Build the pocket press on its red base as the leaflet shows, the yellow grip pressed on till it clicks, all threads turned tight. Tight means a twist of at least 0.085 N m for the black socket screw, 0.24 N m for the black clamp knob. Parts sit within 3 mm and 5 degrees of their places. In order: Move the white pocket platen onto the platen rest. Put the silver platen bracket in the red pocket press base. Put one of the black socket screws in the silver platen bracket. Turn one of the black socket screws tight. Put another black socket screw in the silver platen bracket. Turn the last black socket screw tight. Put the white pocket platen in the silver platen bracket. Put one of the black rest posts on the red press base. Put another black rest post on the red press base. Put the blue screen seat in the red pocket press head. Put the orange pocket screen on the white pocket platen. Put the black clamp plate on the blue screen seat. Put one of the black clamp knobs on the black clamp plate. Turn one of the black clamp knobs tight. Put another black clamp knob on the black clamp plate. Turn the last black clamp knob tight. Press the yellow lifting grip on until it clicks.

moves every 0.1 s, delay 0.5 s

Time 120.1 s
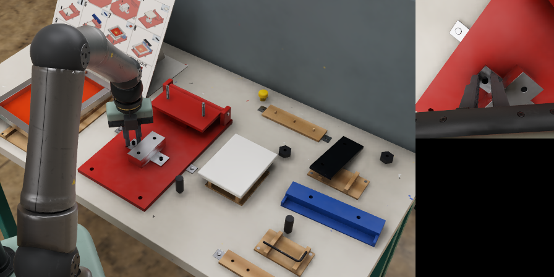C545 R452773519499600500596501526017e437652455

R501500500501442500500e515502496
R500500500501443500500
R499500500500443500500
R501500500500448500500
R500500500500456501500
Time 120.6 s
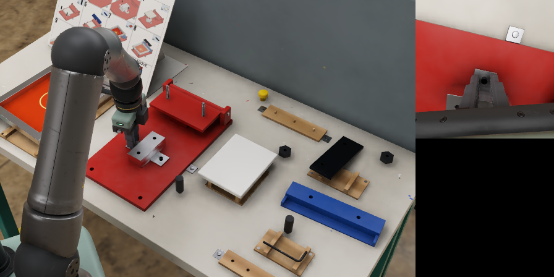C545 R452773519500600499520501598017e447653453

R500500500500470501500
R500500500500487500500
hold
hold
hold
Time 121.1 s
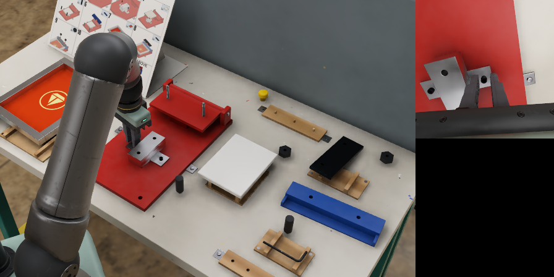C545 R452773519500600500423500564017e456654451

R500500500500500500483
hold
hold
hold
R500500501500508500500
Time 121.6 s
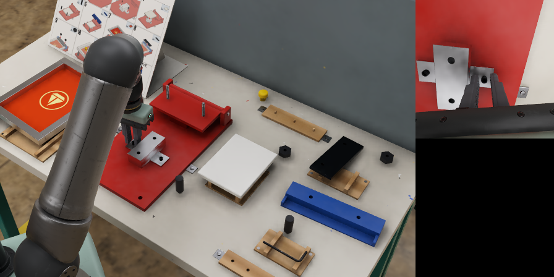C545 R452773519500600499409500541017e459655451

R500500501500523500500
R500501501500538500500e485496502
R500501501500550500500
R500501501500556500500
R500501501500558499500
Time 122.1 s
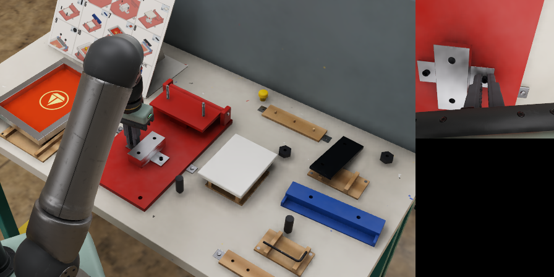C545 R452773519500600499410500543008e459655451

R500501501500558499500
R500501501500558500500
R500501501500558500500
R500501501500558499500e479498505
R500501501500558500500
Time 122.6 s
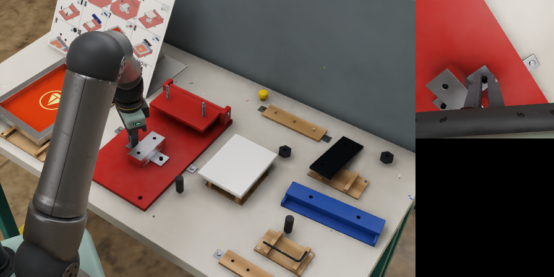C545 R452773519499600499461500592008e452654452

R500501501500558500500
R500501501500558500500
R500501501499559500500
R500501501499559500500
R499501501500558500500e479502505
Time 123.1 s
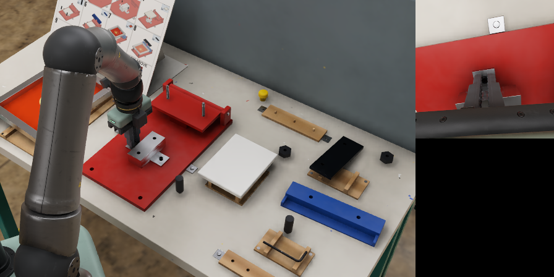C545 R452773519500600500573500569009e442652454

R499501501500558499500
R500501501500558499500
R500501501500558500500
R500501501500558500500
R499501501500558500500
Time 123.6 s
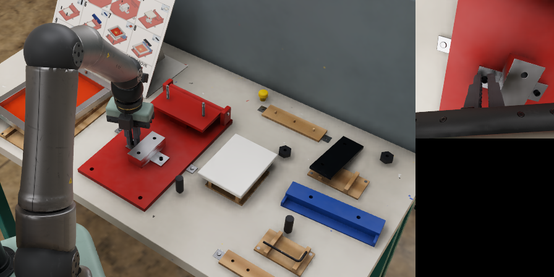C545 R452773519499600499597501476009e433653456

R499501501500558500500
R499501501500558500500e477507506
R500501501500558500500
R500501501499558500500
R499501501499558500500
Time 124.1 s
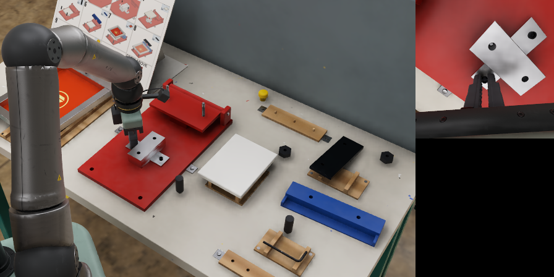C545 R452773519499600500512500401008e423654459

R499501501500553499500
R499501501500544499500
R500500501500530500510
R500500501500513500509
hold
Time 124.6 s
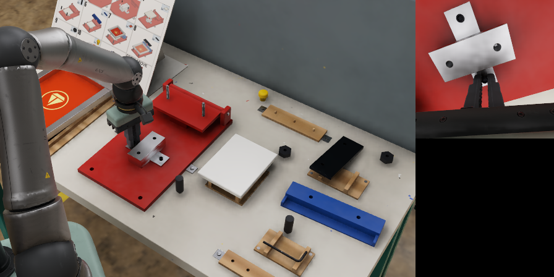C545 R452773519499600500423499436008e412658462

hold
R500501499500492500500
R500501499500478500500
R500500500500462500500e511494497
R500499500500450500500
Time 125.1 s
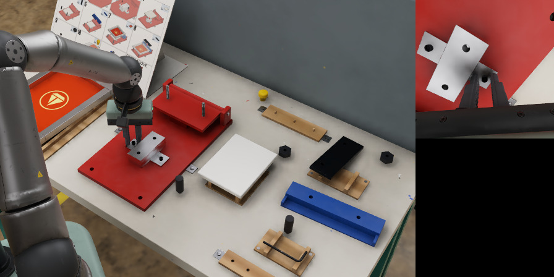C545 R452773519499600500400499499017e405661463

R500500500500444500500
R500500500500443501500
R500500500500443501500
R500500500501443500500
R500500500501442500500e517495495
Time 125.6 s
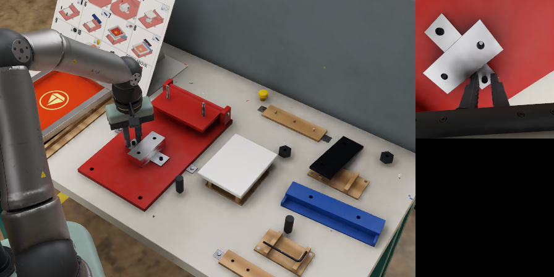C545 R452774519500600500406500467017e408660463

R500499500500442501500
R500500500500443500500
R500500500500443500500
R500500500500442500500
R500500500500442501500
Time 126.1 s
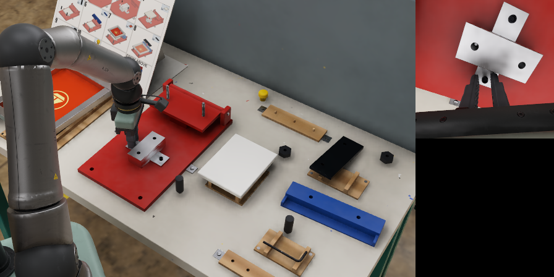C545 R452774519500600500496500400017e419655460

R500500500500443501500e515499497
R500500500500443500500
R500500500500442500500
R500500500501442500500
R500500500501443500500
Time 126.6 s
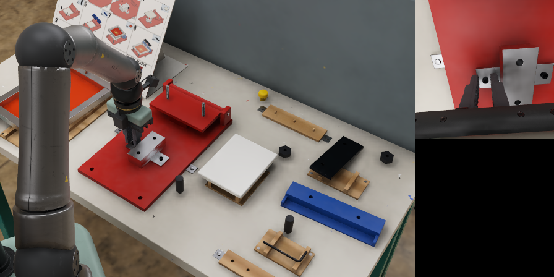C545 R452773519500600500588500452017e429653457

R500500500500443500500
R501500500500442500500
R500500500500442501500
R500500499500443500500e515502497
R500500500500443500500
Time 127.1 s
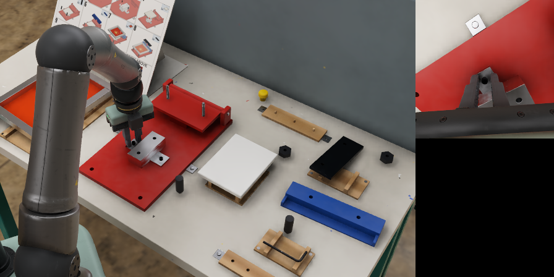C545 R452773519500600500588500547017e439652455

R499500500500443500500
R501501500501443501500
R500500500500447501500
R500500500500456500500e512503498
R500500500500471500500
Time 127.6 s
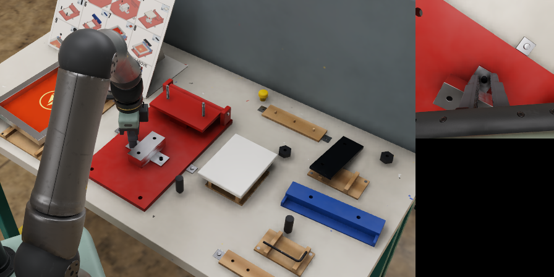C545 R452773519500600500487500599017e448653453

R500500500500487500500
hold
hold
hold
R500500500500500500483
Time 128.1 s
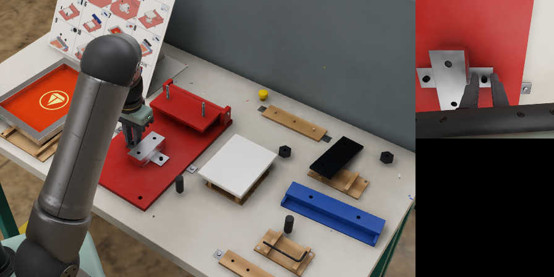C545 R452773519500600499412500547017e458655451

hold
hold
hold
R499500500500509500500
R499500500500523500500
R499500500500537500500
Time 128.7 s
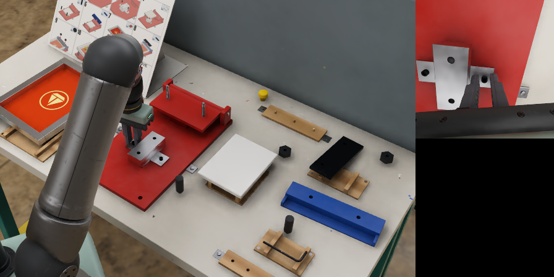C545 R452773519500600499409500541016e459655451

R499500500500550500500
R499500500500556500500
R499500500500558500500
R499500500500558500500e479497504
R499500500500558500500
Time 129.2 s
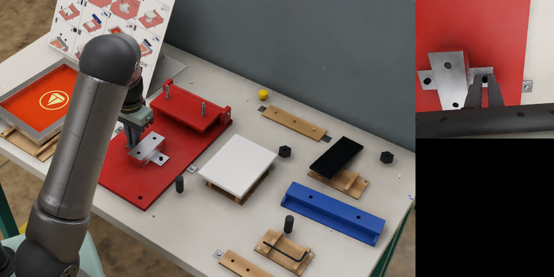C545 R452773519500600499421500561008e457655451

R499500501499558500500
R499500501499558500500
R499500501500558500500
R499500501500558500500
R499500501500558500500
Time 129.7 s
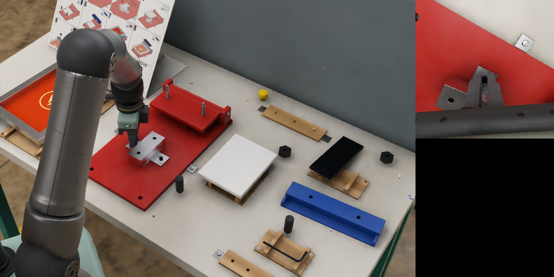C545 R452773519499600500515500599008e448653453

R499500501500558500500e479501505
R499500501500559500500
R499500501500558500500
R500500501500558500500
R500500501499558500500
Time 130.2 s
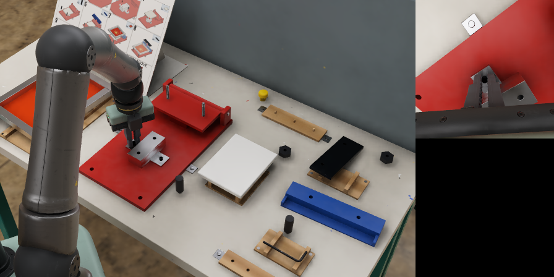C545 R452774519499600500595501531008e439652455

R500500501499558500500
R500500501500558499500
R500500501500558499500e478505506
R500500501500558500500
R500500501500557500500
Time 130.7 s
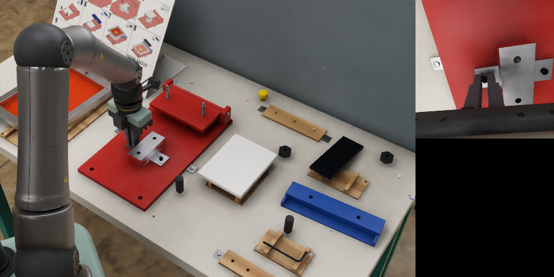C545 R452774519499600500570500429008e429653457

R500500500500557499500
R500500500499558499500
R500500500499558500500e478511507
R500500500500552500500
R500500500500544500500
